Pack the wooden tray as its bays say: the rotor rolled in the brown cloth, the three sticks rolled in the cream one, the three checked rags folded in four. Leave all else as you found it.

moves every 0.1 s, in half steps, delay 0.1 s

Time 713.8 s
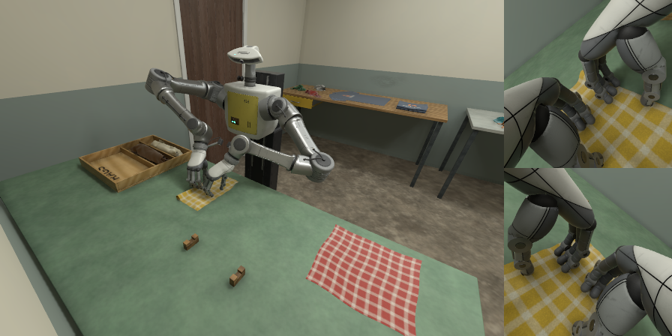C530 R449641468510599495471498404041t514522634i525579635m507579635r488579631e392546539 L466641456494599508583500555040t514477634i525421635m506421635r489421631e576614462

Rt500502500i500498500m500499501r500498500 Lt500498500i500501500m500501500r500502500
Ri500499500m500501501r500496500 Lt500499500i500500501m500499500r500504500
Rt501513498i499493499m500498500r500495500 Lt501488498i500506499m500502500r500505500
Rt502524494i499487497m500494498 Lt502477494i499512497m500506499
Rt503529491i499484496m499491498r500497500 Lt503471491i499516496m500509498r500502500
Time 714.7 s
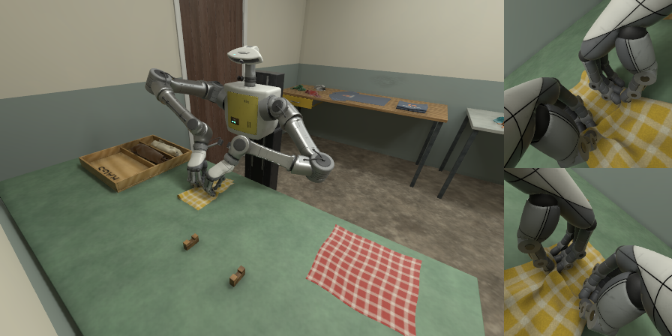C530 R449641468510599495471498404000t519550628i524563632m506567632r488570631e392546539 L466642456494599509583500555000t519450627i524436633m506432633r489429631e576614462

Rt500510496i499490497m500496500r500495500 Lt500490496i499511497m500505499r500505500
Rt500511496i499489497m500496500r500496500 Lt500489496m500505500r500504500
Rt500512495i499488496m500495499r500497500 Lt500489495i499512496m500505499r500503500
Rt500513495i499487496m500495499r500497500 Lt500487495i499513496m500506499r500503500
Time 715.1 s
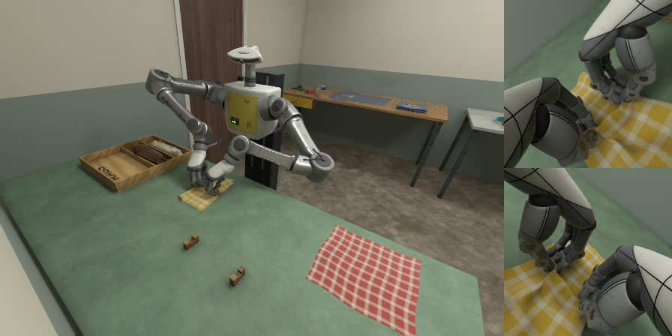C530 R449641468510599495471498404000t519550629i524563634m506564633r488564631e392546539 L466641456494599509583500555000t519449628i524436634m506435633r489435631e576614462

Rt500514494i498486495m500494499r500497500 Lt500487494i499514495r500503500
Rt500514494r500497500 Lt500486494m500506498
Rt501515493i497485494m500494498 Lt500485493i498515494m500507498r500502500
Rt501515493i498484494r500498500 Lt501485494
Rt501516493m500494498 Lt501485493
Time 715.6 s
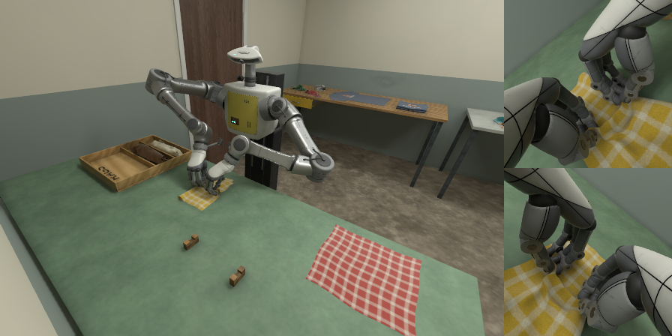C530 R449641468510599495471498404000t519551629i525562635m507562634r488560631e392546539 L466641456494599509583500555000t519449629i525436634m507437634r489439631e576614462

Rt501516493 Lt501485493r500501500
Rt501516493i497484494m499493498r500499500 Lt501485492i497516494m499507497
Rt501516492r500498500 Lt501485492r500501500
Rt501517491i496483493m500492497 Lt501485493
Rt501518491 Lt501485493m500507498
Rt501518491i497483493r500499500 Lt501484493i498517494
Rt501517491 Lt501484492r500501500
Rt501518491i498482493 Lt501483492i497517493m500508497
Rt501518491 Lt501483492i497517493r500502500
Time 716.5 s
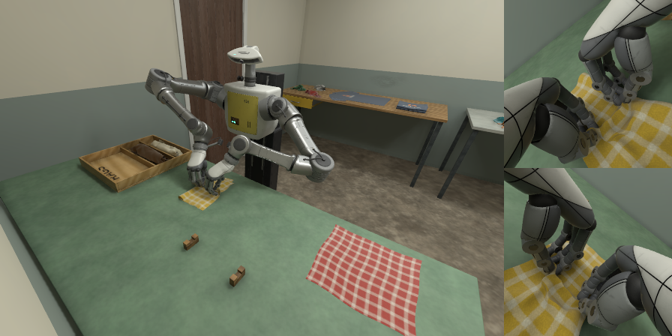C530 R449641468510599495471498404000t519551630i525562635m507561634r488557631e392546539 L466641456494599509583500555000t519449630i525437635m506438634r489441631e576614462

Rt501518491m499492497 Lt501483492i497518493r500501500
Rt501518491r500499500 Lt501482491
Rt501518491 Lt501482491
Rt501518491 Lt501482491m499508497r500501500
Rt501518491m500492497 Lt501482491
Rt501518491 Lt501481491
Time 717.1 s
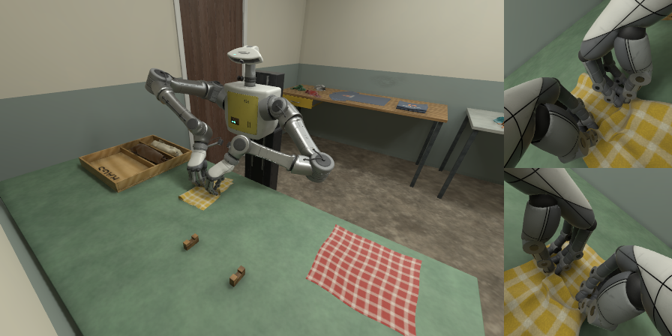C530 R449641468510599495471498404000t519551630i527560635m506561634r488556631e392546539 L465641456494599509583500555000t519449631i525437636m506439634r489443631e576614462

Rt501518491 Lt501481491i498518493m500508497
Rt501519491 Lt501481491
Rt501519491 Lt501481490i497519492
Rt501519491i495483493 Lt501481490r500501500
R500498503t501519491 L500496500t502481490
R500488503t501519490m500491496r500499500 L502486501t501481490
R500480503t501519490i497481492 L500478503t502480490
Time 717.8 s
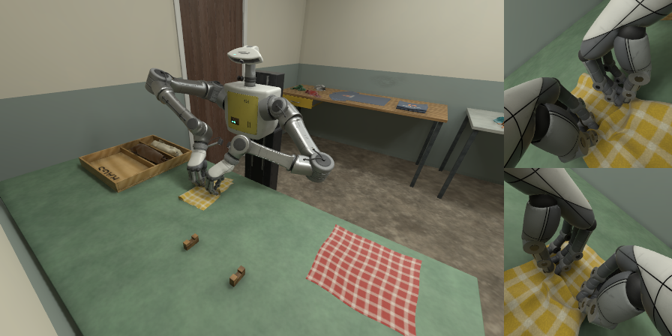C530 R449641468510599495471498404000t519552631i525561636m506561635r488556631e392546539 L466641456494599509583500555000t519449631i526438636m506439635r489444631e576613462

R499476504t501518490 L499474504t502480490
R500472503t501518490m499491496 L498472503t502480490
R499472502t501519491r500499500 L499472502t502480490m500508496
R499480502t501519490 L500480503t502480490
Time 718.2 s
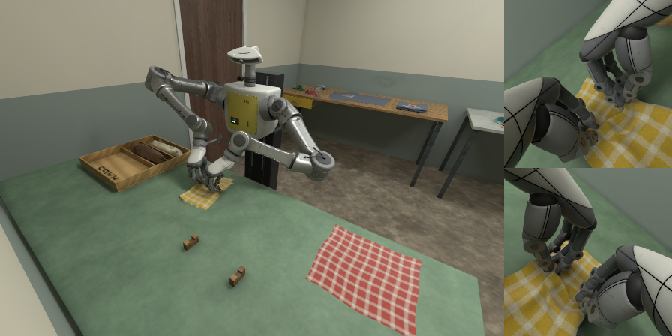C530 R449637468510599495471498404000t519552631i526560636m507559635r488555631e391543540 L466636456494599509583500555000t519449631i526437636m506439635r489444631e575611461

R500490503t502520490 L500490503t502481490
Rt502520490 Lt502480490
Rt502520490 Lt502480490
Rt502520490i495482492 Lt502480490
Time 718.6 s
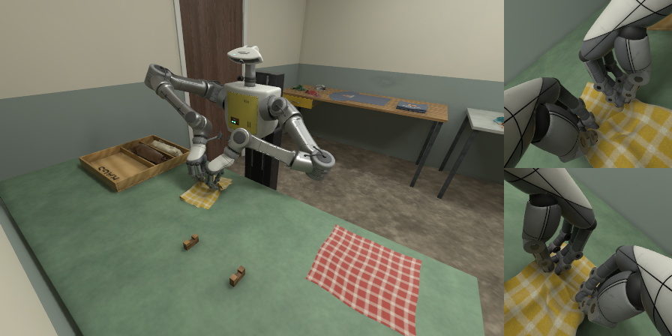C530 R449634468510599496471499404000t519552631i526560636m506559635r488554631e391541541 L466634456494599509583500555000t519449631i526437636m506439635r489444631e575609460

Rt502520489m500492496 Lt502480490
Rt502520489 Lt502480490
R500500503t502520489 Lt502480490
R500508503t502520490 L500508503t502480490
R499516502t502520490 L500518503t502480490
R499520502t502520490 L499522502t502480490
R499520504t502520489m500491496r500499500 L500522503t502480490
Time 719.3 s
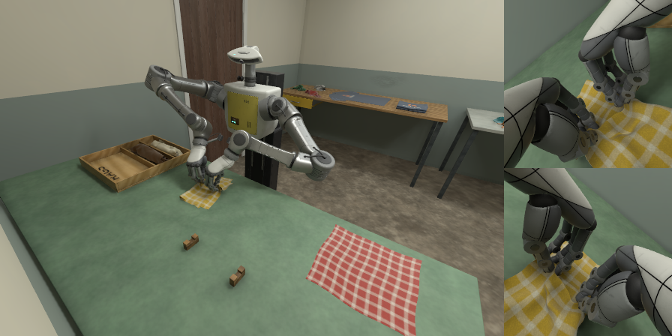C530 R449636467510599496471499404000t519553631i526560636m506559635r488554631e391543541 L466637456494599509583500555000t519449631i526437636m506439635r489444631e575610461

R499520504t502520489 L500522503t502480490
R500518503t502520489i496481492 L500518503t502480490
R500512503t502520489 L500512503t502480490
Rt502520490 Lt502480490
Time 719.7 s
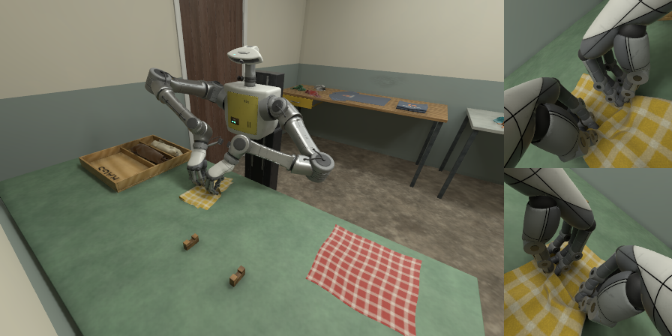C530 R449641468510599495471498404000t519553631i528558635m507559635r488553631e391546539 L466641456494599509583500555000t519449631i526437636m506439634r489444631e576613462

Rt502520490 Lt502480490
Rt502520490i492485493 Lt502480490
Rt502520489 Lt502480490
Rt502520490 Lt502480490
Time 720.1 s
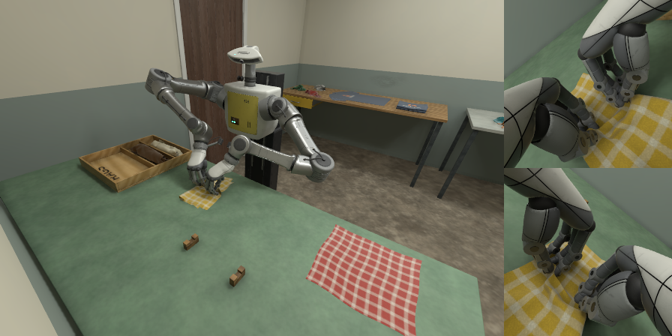C530 R449640468510599495471498404000t519553631i526559636m507559635r488553631e391546539 L466641456494599509583500555000t519449631i526437636m506439634r489444631e576614462

Rt502520489i497480491 Lt502480490
Rt502520489 Lt502480490
Rt502520490 Lt502480490
Rt502520490i491487494 Lt502481490
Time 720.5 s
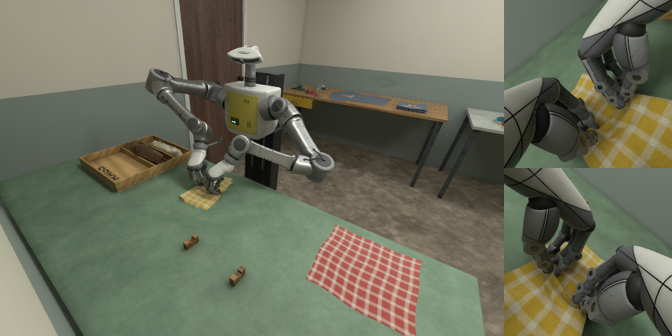C530 R449640468510599495471498404000t519554631i530555634m507559635r488553631e391546539 L466641456494599509583500555000t519449631i526437636m506439634r489444631e576614462

Rt502520490m499490496r500499500 Lt501486494i497516494m500507498r500499500
Rt502520489i493485493 Lt499498499i498509497m500503499r500496500
Rt502520489i496481491 Lt497512503i499499499m500496501r500491500
Rt502520489 Lt497515503i499498499r500492500
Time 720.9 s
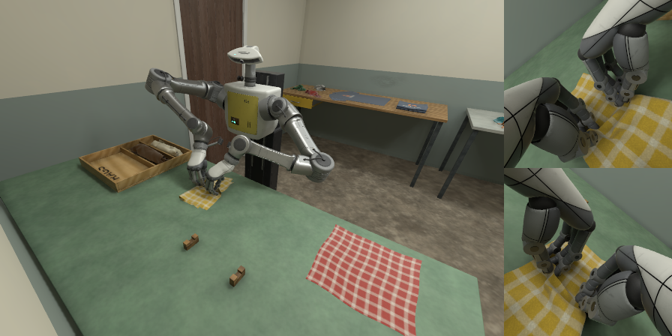C530 R449641468510599495471498404000t519554631i528558636m506558635r488552631e391546539 L466641456494599508583500555000t519450631i526437636m507439635r489441631e576614462

Rt501519490i492484493 Lt497515503i499496500m500494501
Rt501519490i492487494 Lt499507502i500498501r500499500
Rt501519490 Lt499508501i500497501m500492502r500497500
Rt501519490i494482492 Lt499508501i500497500m500492502r500496500
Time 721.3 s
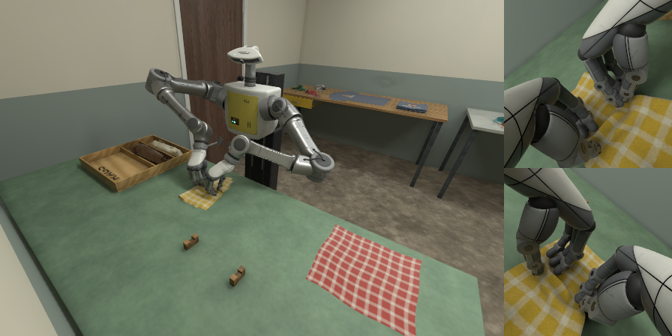C530 R449641468510599495471498404000t520555631i528557636m506558635r488552631e391546539 L466641456494599509583500555012t516463634i525434636m506435635r489435631e576614462

Rt501519490i492484493 Lt499508500m500492501
Rt501518490 Li500500499m500495501r500499500
Rt501518490i494481491 Lt499507500i500497500m500493501r500497500
Rt501519490i498477490
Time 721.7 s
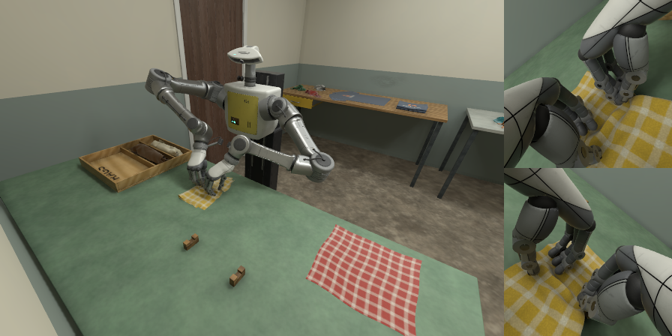C530 R449641468510599495471498404000t520555631i523562637m506556635r488552631e391546539 L466641456494599509583500555022t515469634i525432635m506430635r489431631e576614462

Rt501519490 Lt499508500i500494500m500490501r500495500
Rt501519490 Lt499508500i500495500m500490501r500495500
Rt501519490 Lr500497500
Rt502519489 Lt499505500i500497500m500492501r500497500
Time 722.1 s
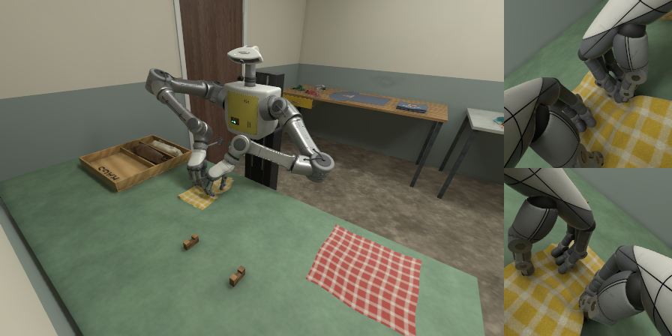C530 R449641468510599495471498404000t519555631i519563637m505555634r488552631e391546539 L466641456494599509583500555037t514477634i525426635m506423635r489425631e576614462

Rt502519489 Lt499505500i500497500m500492501r500496500
Rt502519489 Lt499505500i500496500m500492501r500496500
Rt502519490 Lt499505500i500496500m500492501r500496500
Rt502520490 Lm500494502r500498500
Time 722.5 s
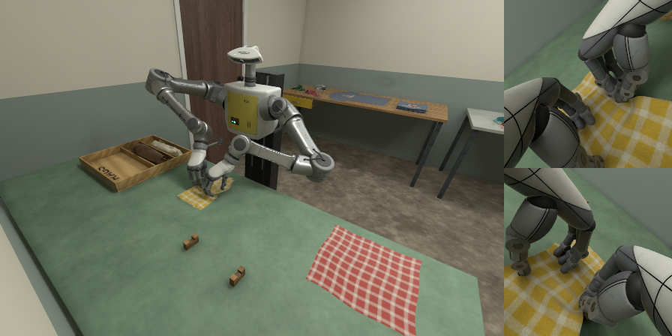C530 R449641468510599495471498404000t519554631i519562637m505555634r488552631e391546539 L466641456494599509583500555045t513481634i525422635m506418635r489421631e576614462

Rt502520490 Li501500500m500493501
Rt502520490 Lt501492500i500504500m500500501r500504500
Rt502520489 Lt502481498i499509499m500505500
Rt502520489 Lt502473495i499513497m500508499
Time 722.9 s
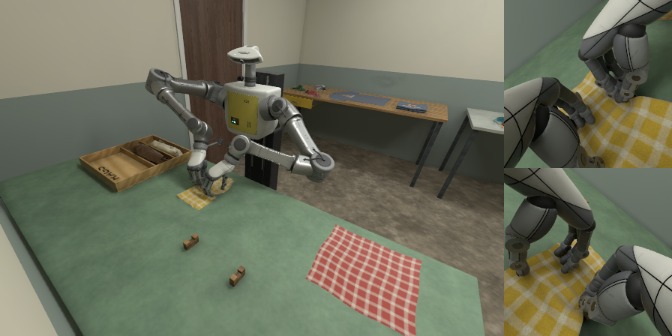C530 R449641468510599495471498404000t519554631i519563637m505555634r488552631e391546539 L466641456494599508583501555044t514479634i525423635m507416635r489422631e576614462

Rt502519489 Lt501479495i499511497m500509499r500503500
Rt502519489 Lt498511502i501492501m500502501r500498500
Rt502520490 Lt496520504i501486503m500497502r500495500
Rt502520490 Lm500495502
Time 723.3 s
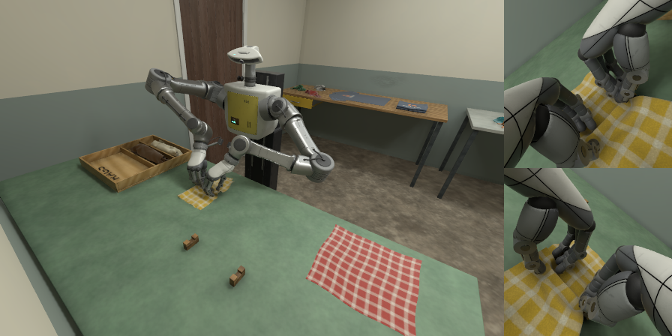C530 R449641468510599495471498404000t519554630i519562637m505555634r488552631e391546539 L466641456494599508583500555026t516467632i525427634m507423634r489423631e576614462

Rt502520490
Rt502520489 Lt499504500m500495501
Rt502520489
Rt502519489 Lt499503500m500495501
Rt502519489
Rt502520490 Lm499495502
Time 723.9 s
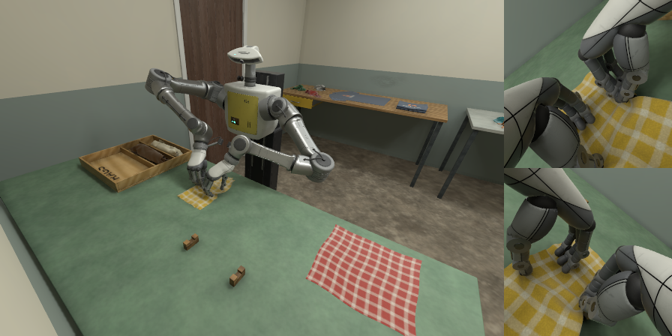C530 R449641468510599495471498404000t519554631i519562637m505555634r488552631e391546539 L466641456494599508583500555044t514479634i525420636m506420635r489419631e576614462

Rt502520490
Rt502520490 Lt500502501
Rt502520489 L499502502
Rt502520489 Lt500499501
Rt502519489 Lt500499500
Rt502519489 Lm501496502
Rt502519490i502477491 Lt500499499
Rt501514493i503480492m500496497r500501500
Rt499500500i505490497m501502500r500506500 Lm500496501
Rt497488503i504498498m501507501r500510500
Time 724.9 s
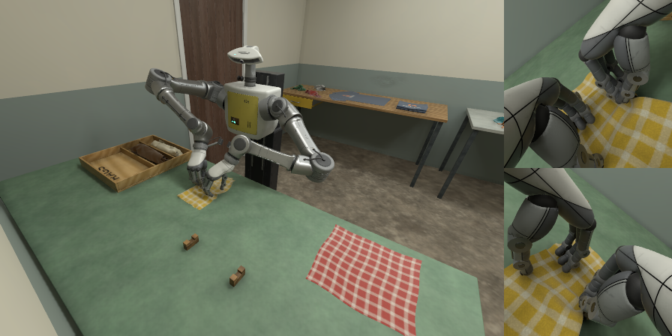C530 R449641468510599495471498404000t519554630i523562637m505555634r488553631e391546539 L466641456494599508583501555043t514479634i525420636m507420636r489419631e576614462

Rt497484504i501501499m501507501r500508500
Rt496481505i500499499m501508502r500505500
Rt497484504m501506502
Rt498486502i500503500m501507502r500504500
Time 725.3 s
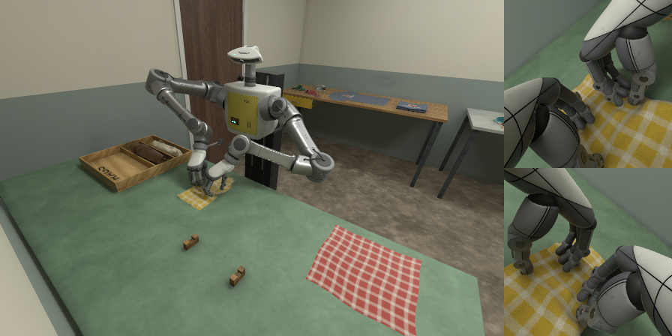C530 R449641468510599495471499404006t517539634i525562636m506561635r488562631e391546539 L466641456494599508583501555043t514479634i525420636m506419635r489419631e576614462

Rm500507501
Lm500497501
hold
Rt499495499i500503499m500505500r500503500
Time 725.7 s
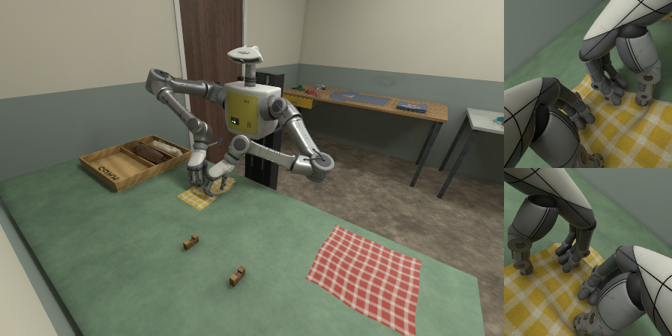C530 R449641468510599495471499404020t515530635i525565636m507567635r488566631e391546539 L466641456494599508583501555043t514479634i525420636m506419635r489419631e576614462

Rt499496499
Rt500498499i500503500m500504500
Rt500497500i500504501m500505501r500504500
Rm500506501r500504500
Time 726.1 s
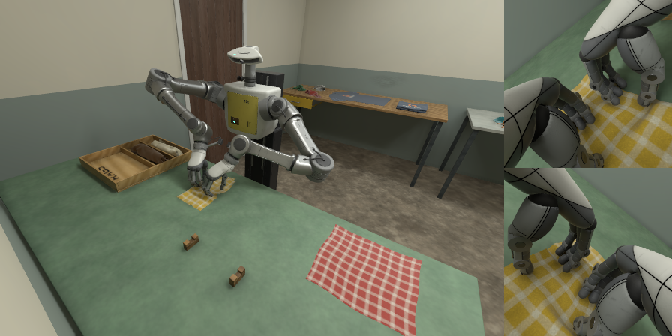C530 R449641468510599496471499404026t515528634i525568635m507571635r488569631e391546539 L466641456494599508583501555043t514479634i525420636m506419635r489419631e576614462

Rt499497500i500504500m500506501r500504500
Rt499496500i500505500m500508501r500504500
R499500502i500503500m500506501
Rt499495500i500505500m500508501r500505500
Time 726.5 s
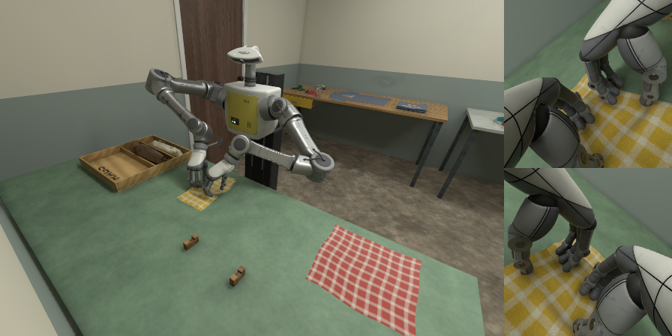C530 R449641468510599495471498404035t514524634i525574636m507576635r488574631e391546539 L466641456494599508583501555043t514479634i525420636m506419635r489419631e576614462

Rt500497500m500507500
Rt500501500
Rt500501500i500502500m500505500r500502500
Rt500499500i500503500r500503500 Lm500497502
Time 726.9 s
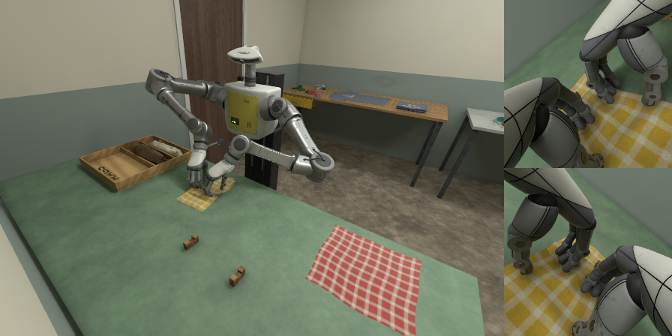C530 R449641468510599495471498404042t514522634i525578636m507582635r488578631e391546539 L466641456494599508583501555043t514479634i525420636m506419635r489419631e576614462

Ri500502500
hold
Rm500501501
Rt500498500m500500501
Rm500500501 Lm500497501
Rm500499501
Rt500501500
Rm500499501
Rt500501500m500498500
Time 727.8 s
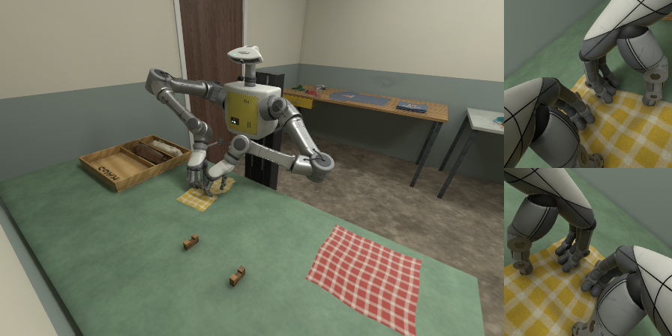C530 R449641468510599495471498404044t514521634i525580636m507582636r488581631e391546539 L466641456494599508583501555043t514479634i525420636m506420636r489419631e576614462

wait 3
Rm500498500
Rt500499500i500501500m499500500r500501500 L500502503
R499484504t500497500i500503500m499502500r500502500 L502486501m500497501
R496466505t500499500i500501500m500501500r500501500 L506466499
R498462503500504500500t499496500i500504500m500504500r500503500 L512456494502504501500m500500499
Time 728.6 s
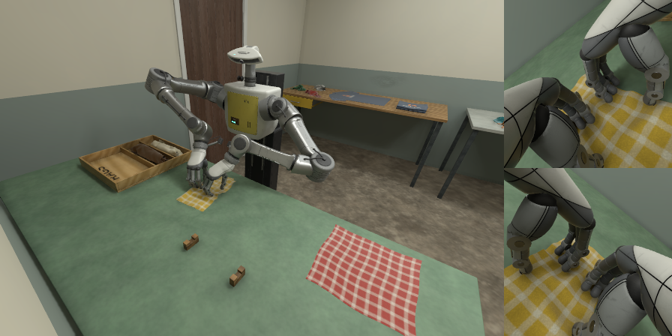C530 R449639468510599495471498404046t514520634i525582636m506582635r488582631e391545540 L466639455494599509583500555044t514479634i525420636m506417636r489419631e576613462

R500472503499508502500t500499500i500501500m501501500r500501500 L517460491502510504500m500502499
R506480502500508503500t499496500i500504500m500504500r500504500 L526470482504514505500m500502499
R507484500500508503500t500499500i500501500m500501500r500501500 L534476478504514505500
R506486499500510503500t499496500i500504500m500504500r500504500 L541478473504514505500m500501500
